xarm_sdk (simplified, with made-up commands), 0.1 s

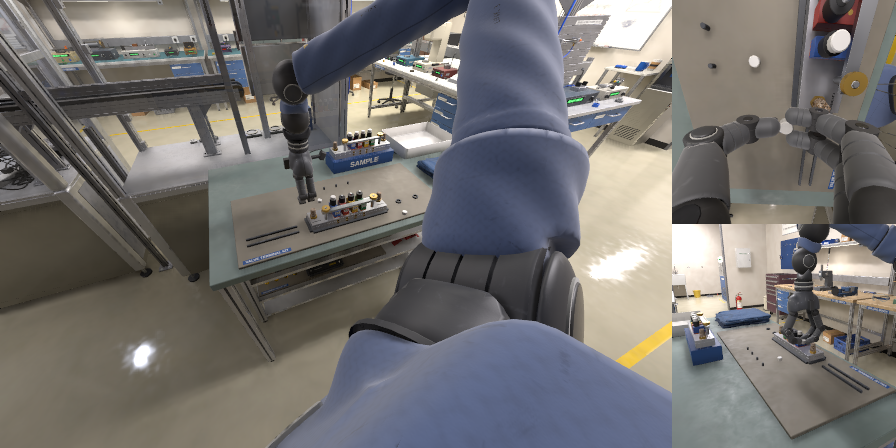R 620 -469 94, 1 1 -100, -89 45 0, 6, tips 0 -16 158, 15 11 160, -15 14 160. Base. Head -48 44. Camera 110 -68 585, 48 -53 -70, -74 -67 0
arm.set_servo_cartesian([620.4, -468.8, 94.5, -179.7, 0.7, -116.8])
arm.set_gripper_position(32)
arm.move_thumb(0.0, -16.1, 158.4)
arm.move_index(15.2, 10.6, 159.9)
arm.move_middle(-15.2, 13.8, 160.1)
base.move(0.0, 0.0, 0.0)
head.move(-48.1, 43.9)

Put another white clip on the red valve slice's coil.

arm.set_servo_cartesian([584.9, -504.2, 114.2, -180.0, 0.1, -116.9])
arm.set_gripper_position(0)
arm.move_thumb(0.0, -13.9, 157.5)
arm.move_index(15.2, 9.5, 159.4)
arm.move_middle(-15.2, 10.9, 159.0)
head.move(-48.0, 43.9)
